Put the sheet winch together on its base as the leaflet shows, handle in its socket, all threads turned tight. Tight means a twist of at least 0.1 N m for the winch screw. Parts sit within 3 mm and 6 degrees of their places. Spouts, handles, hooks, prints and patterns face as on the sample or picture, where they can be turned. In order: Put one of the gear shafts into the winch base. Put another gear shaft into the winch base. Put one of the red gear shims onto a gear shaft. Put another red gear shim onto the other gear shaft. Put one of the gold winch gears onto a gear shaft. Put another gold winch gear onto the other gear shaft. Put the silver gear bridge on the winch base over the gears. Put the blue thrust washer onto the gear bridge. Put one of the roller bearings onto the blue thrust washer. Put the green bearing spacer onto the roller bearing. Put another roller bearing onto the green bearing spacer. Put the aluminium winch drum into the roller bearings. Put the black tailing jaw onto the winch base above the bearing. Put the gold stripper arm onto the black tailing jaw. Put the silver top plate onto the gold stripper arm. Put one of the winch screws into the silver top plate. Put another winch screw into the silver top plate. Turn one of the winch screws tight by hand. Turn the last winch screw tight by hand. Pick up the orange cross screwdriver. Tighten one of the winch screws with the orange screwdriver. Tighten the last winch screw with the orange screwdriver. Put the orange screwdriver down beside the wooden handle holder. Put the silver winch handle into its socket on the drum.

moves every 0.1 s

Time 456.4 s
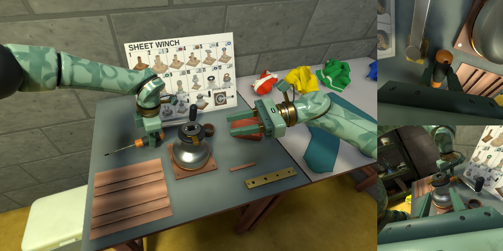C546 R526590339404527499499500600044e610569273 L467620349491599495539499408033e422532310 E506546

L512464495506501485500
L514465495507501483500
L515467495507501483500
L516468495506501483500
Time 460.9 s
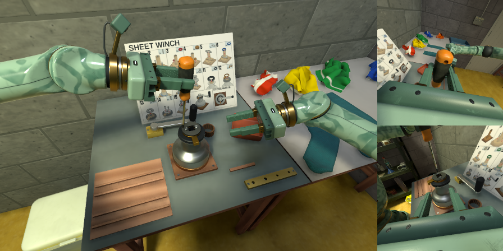C546 R526590339404527499499500600044e610569274 L500554337593526526527500404033e384542290 E506546

L500504499
L500504499
L500504499
L500499500
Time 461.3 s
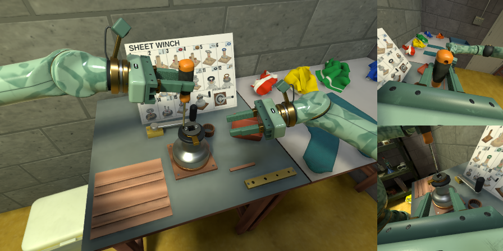C546 R526590339404527499499500600044e610569274 L500555337593525526527501404033e384543291 E506546

hold
hold
hold
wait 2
L500500499500501501500
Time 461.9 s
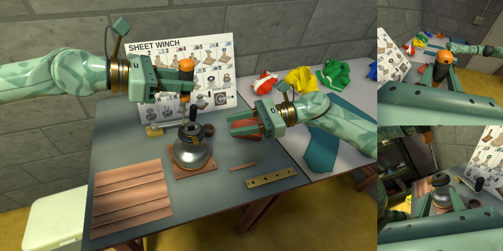C546 R526590339404527499499500600044e610569274 L500555337593526526527500404033e384542290 E506546

L500501499500507501500
L499503498500513500500
L499504498500516499500
L501505498500516500500
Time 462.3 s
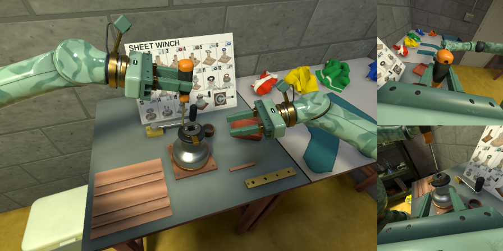C546 R526590339404527499499500600044e610569274 L500555337596526514514500401033e387550292 E506546

L501504499500516500500
L501504499500516500500
L501503499501516500500
L501503499501516500500
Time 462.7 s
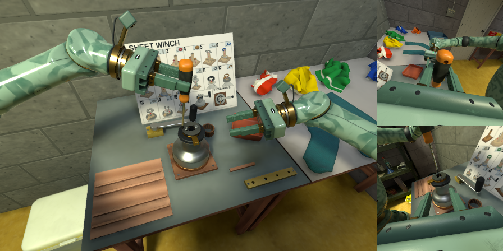C546 R526590339404527499499500600044e610569274 L500555336596526487487499401033e393553297 E506546

L502503499501516500500
L501503499501516500500
L501503499501517500500
L501503499501517500500
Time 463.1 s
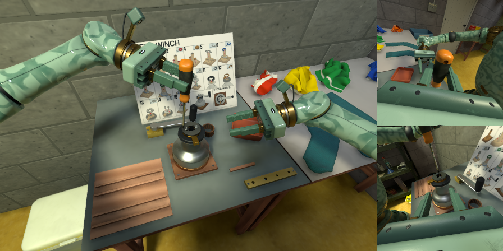C546 R526590339404527499499500600044e610569274 L500555335590525464463499407033e402553303 E506546

L501503499501516500500
L500504499501516500500
L500504499501516500500
L500504499501516500500
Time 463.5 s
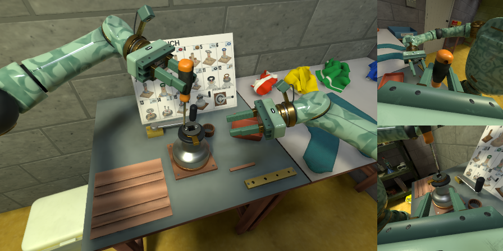C546 R526590339404527499499500600044e610569274 L500555335579525443442499419033e414549308 E506546

L501503499501516500500
L501503498502516500500
L500504498502517500500
L499503499501515499500
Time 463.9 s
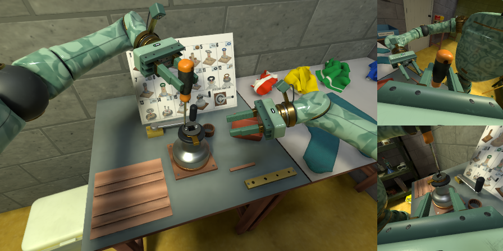C546 R526590339404527499499500600044e610569274 L499554334563524426424499435033e430544312 E506546

L500503500501509499500
hold
hold
hold
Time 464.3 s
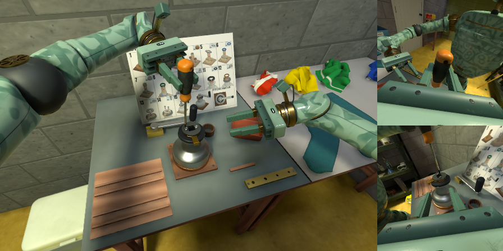C546 R526590339404527499499500600044e610569274 L499554334557524421419500441033e436542312 E506546

L500498500501499500500
L502496501501496501500
L501496501502490501500
L501497501502485501500
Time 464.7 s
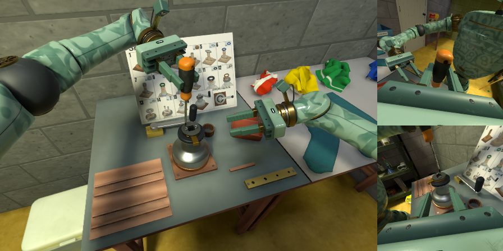C546 R526590339404527499499500600044e610569273 L499554334562526426423501436033e430543312 E506546

L500498503500482500500
L501499502500481500500
L501499502500481500500
L500499501500481500500
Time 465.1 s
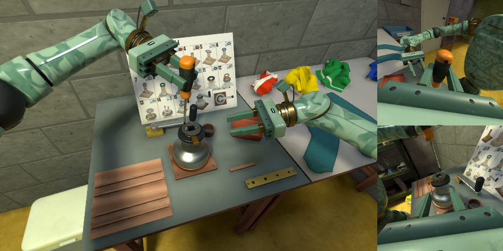C546 R526590339404527499499500600044e610569273 L500553335579527445443501418033e414549308 E506546

L500499501500481500500
L499500501500481499500
L499500501500481499500
L500499501500482500500
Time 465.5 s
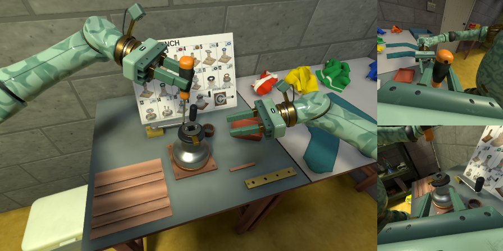C546 R526590339404527499499500600044e610569274 L500553336592526470468501405033e401553301 E506546

L500499501500482500500
L500500502500481500500e478497486
L500500502500481500500
L500499502500482500500
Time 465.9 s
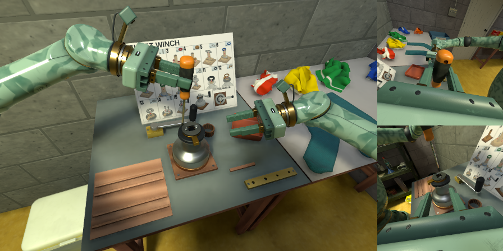C546 R526590339404527499499500600044e610569274 L500554337596527496496501400033e391552295 E506546

L500499502500482500500
L500499501500482500500
L499499500501483500500
L498499500501484499500
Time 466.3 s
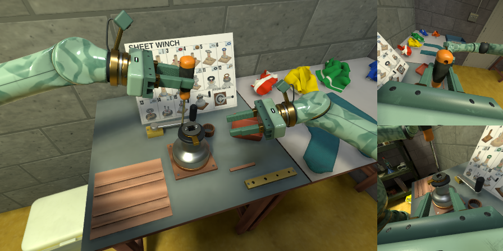C546 R526590339404527499499500600044e610569274 L500554338594527522522502403033e386546291 E506546

L498499499500485499500e496480496
L501499498499488500500
L501499500499488500500
L499499501500488499500
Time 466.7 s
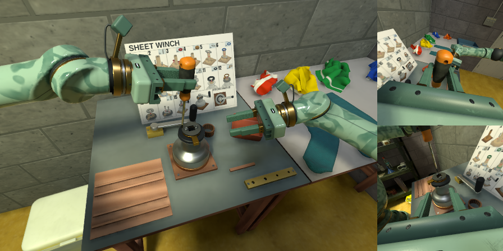C546 R526590339404527499499500600044e610569274 L500554338588527540541502409033e384543291 E506546

L499499502500488499500
L500498502500492500500
hold
hold
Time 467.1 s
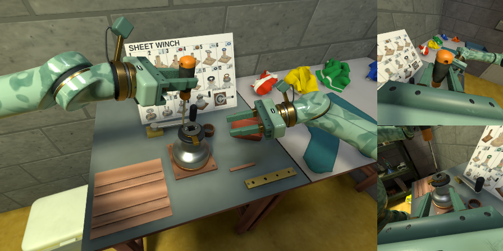C546 R526590339404527499499500600044e610569274 L500554338582527550551502414033e386548291 E506546

L500500499
hold
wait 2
L497499499
L497499498501499501500
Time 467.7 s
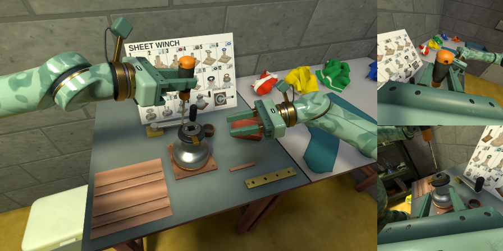C546 R526590339404527499499500600044e610569274 L499554338582527550552502414033e385548291 E506546

L498499498
hold
L500499499
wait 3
L500501500
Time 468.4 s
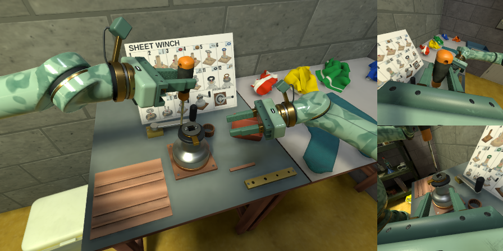C546 R526590339404527499499500600044e610569274 L499554338582527551552503415033e385548291 E506546

L501503501499501501500
L501504501
L501504500
L500504499
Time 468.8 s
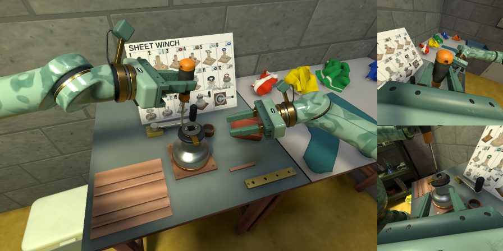C546 R526590339404527499499500600044e610569274 L500555338582528550551502414033e386548291 E506546

L500504499
L500504499
L500504499
L500499500
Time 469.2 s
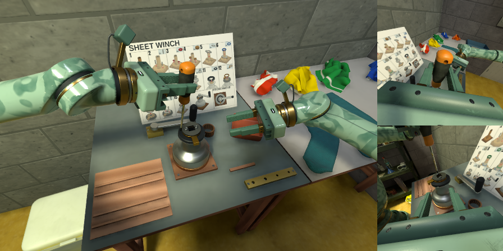C546 R526590339404527499499500600044e610569274 L500557338582528550551503414033e386549291 E506546

hold
hold
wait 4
L500500499
L500502499
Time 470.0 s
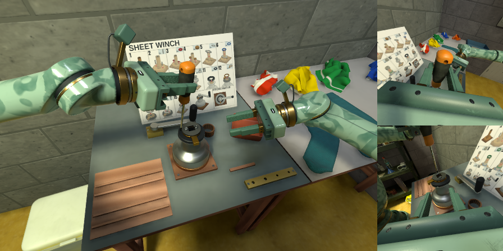C546 R526590339404527499499500600044e610569274 L500557338582528550551503414033e386549291 E506546

L500503499
hold
hold
L500503500499501500500
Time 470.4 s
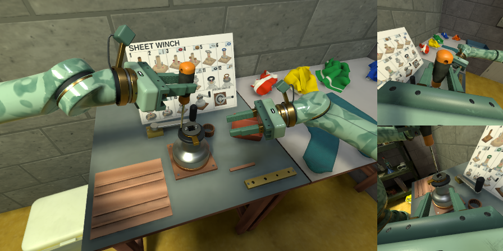C546 R526590339404527499499500600044e610569274 L500557338582528550551503414033e386549291 E506546

L500503498500507500500
L500503498500513500500
L500503499499515500500
L499503501500515501500
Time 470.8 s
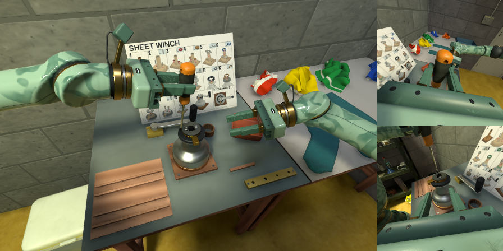C546 R526590339404527499499500600044e610569274 L500557337590527533534502406033e384542291 E506546

L498503503500515501500
L499503503500516501500
L500499499500517499500
L501499497501516499500
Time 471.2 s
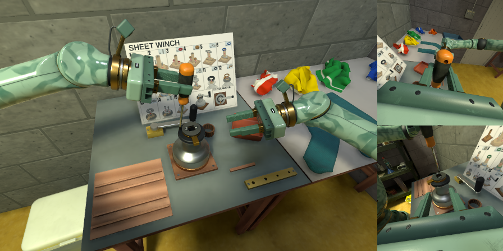C546 R526590339404527499499500600044e610569273 L500558337595528511511501401033e386548292 E506546

L502501497501516500500
L501503497501516500500
L500503497501517500500
L500503499500516500500
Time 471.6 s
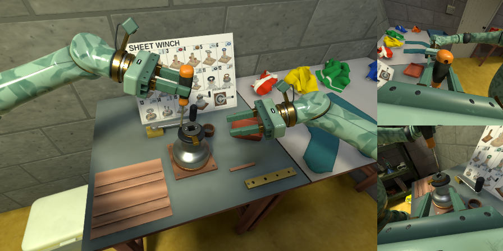C546 R526590339404527499499500600044e610569274 L500558336595527487486502401033e392553296 E506546

L501503500500516500500
L501504499501516500500
L500504499501516499500
L501504500501516500500
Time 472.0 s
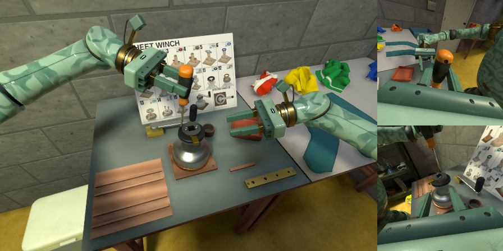C546 R526590339404527499499500600044e610569274 L500558336590526464462501407033e401553302 E506546

L501504499502516500500
L501504499502516500500
L501503499502516500500
L501504498502516500500
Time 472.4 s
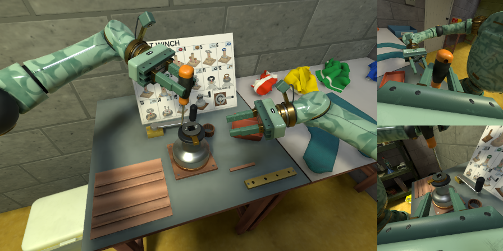C546 R526590339404527499499500600044e610569274 L499558335578526444441502419033e413550307 E506546

L501504498502516500500
L501504499501516500500
L500504500501517499500
L500503499502516500500
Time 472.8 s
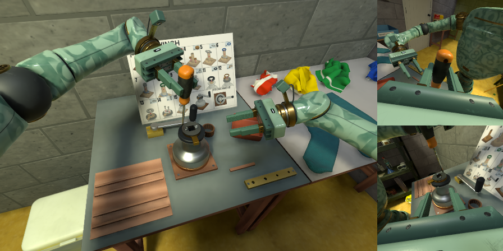C546 R526590339404527499499500600044e610569274 L499558335565525428425502433033e428545312 E506546

L500503499502509500500
L500503499
L500503500501501500500
hold
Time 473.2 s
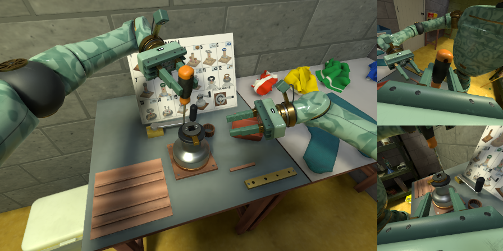C546 R526590339404527499499500600044e610569274 L499558335559525423420503440033e435543312 E506546

L501503500
L501499500500500500500
L500495500
L500491499501499500500
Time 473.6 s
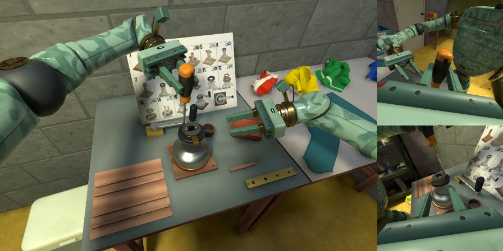C546 R526590339404527499499500600044e610569273 L499557335559525423420503440033e435542312 E506546

L501489499501493500500
L501489500500487499500
L501493503498483498500
L503496503498481498500
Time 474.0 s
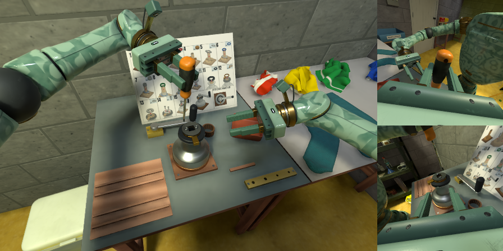C546 R526590339404527499499500600044e610569274 L500553336573524435433504426033e423545311 E506546

L503498502498480498500
L502498502498480498500
L501498503498480498500
L501498501499480498500
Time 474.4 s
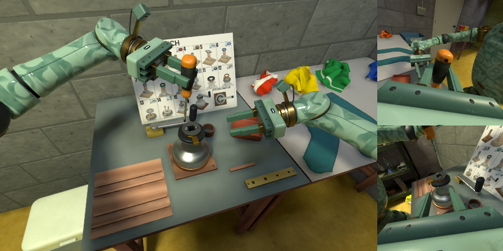C546 R526590339404527499499500600044e610569274 L501552336589520459457503410033e408552305 E506546

L501499501499481498500
L501499503498481498500
L500499503498481498500
L499499501499481498500e476501484
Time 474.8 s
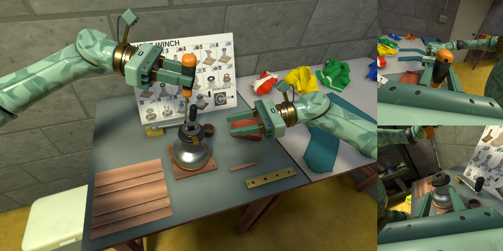C546 R526590339404527499499500600044e610569273 L502552337597517485485501401033e397556298 E506546

L499499501499481498500
L499499501499481498500
L499499501499481498500
L498499501499481498500
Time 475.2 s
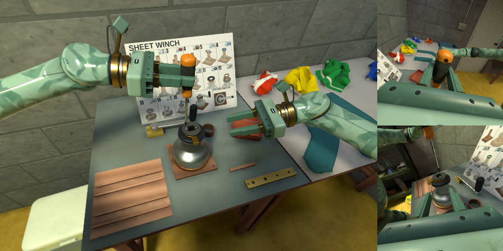C546 R526590339404527499499500600044e610569274 L501553338598515513513500401033e388554292 E506546

L498498501499484498500
L498498500499488498500
hold
hold
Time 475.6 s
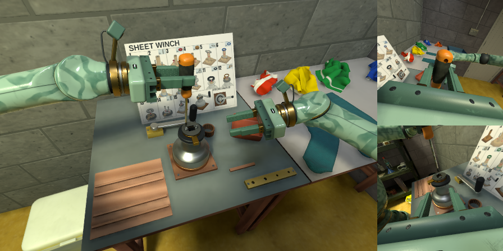C546 R526590339404527499499500600044e610569274 L501552338595513527527498404033e384546290 E506546

hold
L500499500
hold
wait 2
L500500499499499500500
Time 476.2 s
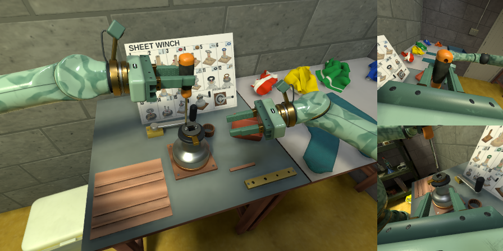C546 R526590339404527499499500600044e610569274 L501552338595513527527498404033e384546290 E506546

L500501499498499499500
L500502498
L499505499499500499500
L499505499
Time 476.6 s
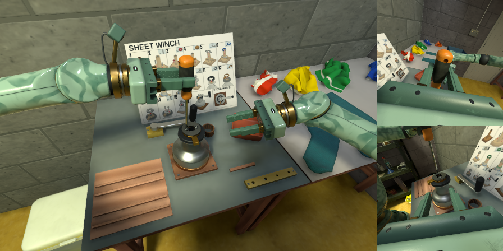C546 R526590339404527499499500600044e610569274 L501554338595512527528496404033e384547290 E506546

L500505500
L501505499
L500499499
L500498500
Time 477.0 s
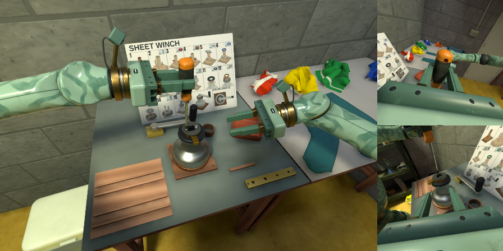C546 R526590339404527499499500600044e610569274 L501554338595512528528496404033e384548290 E506546

hold
hold
hold
hold
L500500500
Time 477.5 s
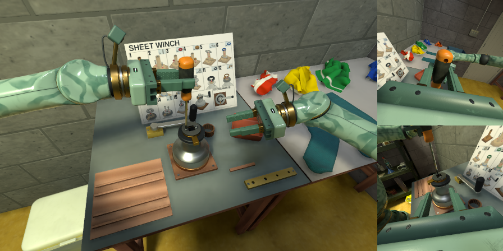C546 R526590339404527499499500600044e610569274 L501554338595512527528495404033e384547290 E506546

L500501499
L500502499
L500503499
L500503500
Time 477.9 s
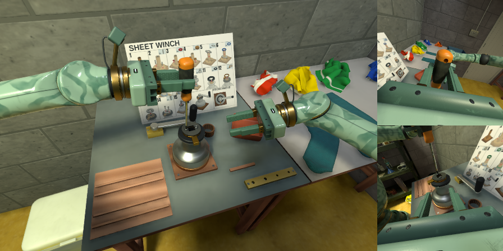C546 R526590339404527499499500600044e610569274 L501554338595512527528495404033e384548290 E506546

hold
L500504499500503500500
L501503499500509501500
L502503498500514501500
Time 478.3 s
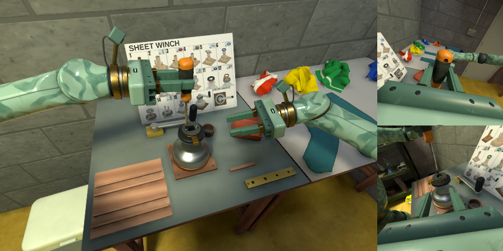C546 R526590339404527499499500600044e610569274 L501554338597512522522496403033e385553290 E506546

L501503498500516500500
L500503497500516499500
L500503497500516499500
L502502499499517500500
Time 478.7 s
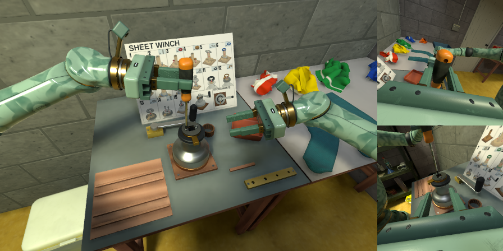C546 R526590339404527499499500600044e610569274 L501554337599512499499496400033e391560293 E506546

L502502498499517500500
L502502497500517500500
L501502497500517499500
L501503496500517499500
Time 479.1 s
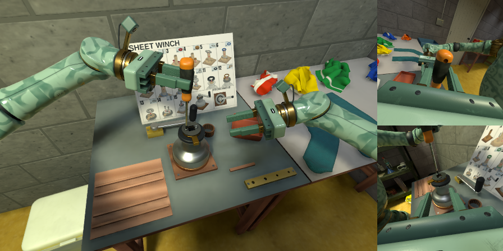C546 R526590339404527499499500600044e610569274 L501554337596512474475495403033e399560299 E506546

L501502496500517499500
L501502497500516500500
L501502497500512500500
L500503497500508499500
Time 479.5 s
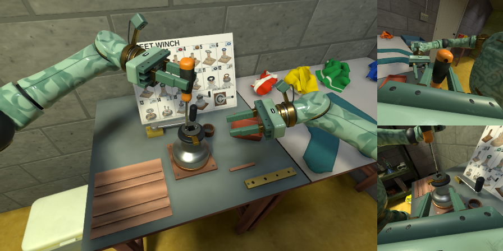C546 R526590339404527499499500600044e610569274 L501554336589512456456496410033e407558304 E506546

L500502497500507499500
L501499500500499501500
L501499500500496501500
hold
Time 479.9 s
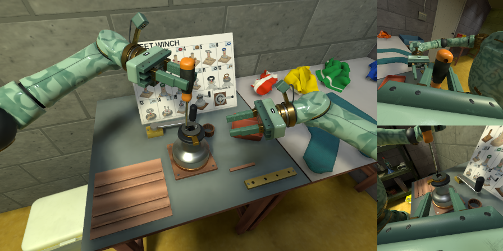C546 R526590339404527499499500600044e610569273 L501554336588512455455495411033e408558304 E506546

hold
hold
L500495500500499500500
L501492500500497500500
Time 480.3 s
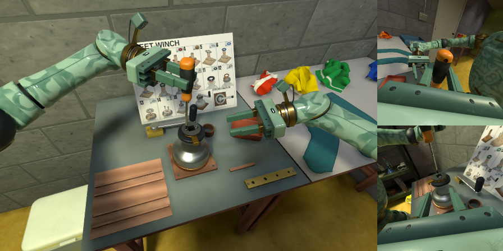C546 R526590339404527499499500600044e610569274 L501553336589512456456496410033e408558304 E506546

L503492501500492500500
L505495503500486500500
L505498504500483500500
L504500503500482499500
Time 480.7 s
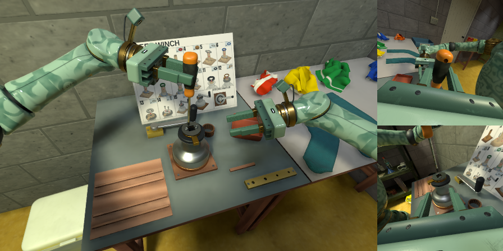C546 R526590339404527499499500600044e610569274 L503551337595512472473496404033e402559301 E506546

L504500503500482499500
L505499503500483500500
L505500504500483500500
L505500504500483500500
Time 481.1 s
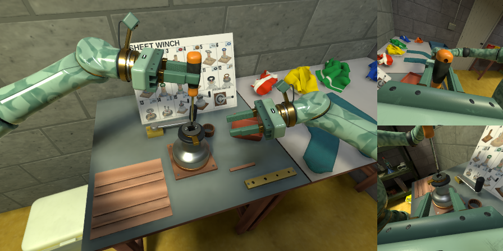C546 R526590339404527499499500600044e610569274 L505552339599512498499496400033e395560296 E506546

L505500504500482500500
L505499502501483500500
L504499501501486500500
L502498501500490500500
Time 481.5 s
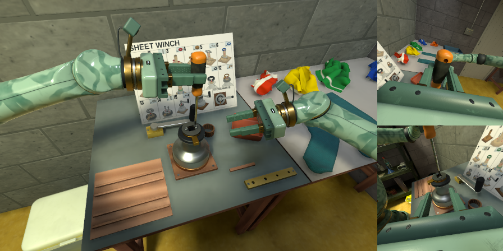C546 R526590339404527499499500600044e610569274 L507552340597512522523496403033e390552295 E506546

L501498501
L500499500500498500500
hold
hold
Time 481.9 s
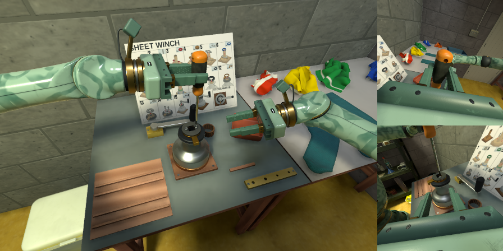C546 R526590339404527499499500600044e610569274 L508552340595512527528496404033e389545295 E506546

hold
hold
hold
L500500498
L501502499499500500500
